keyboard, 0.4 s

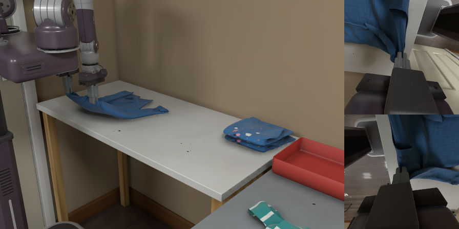R -319 530 1425, 0 100 -1, 59 1 81, 4. L -444 519 1523, 0 100 0, -69 0 -72, 3. Base. Camera 624, 0 38 92, 100 0 0

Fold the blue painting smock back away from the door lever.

R> a16 f26 s16 q2 L> a18 f30 s17
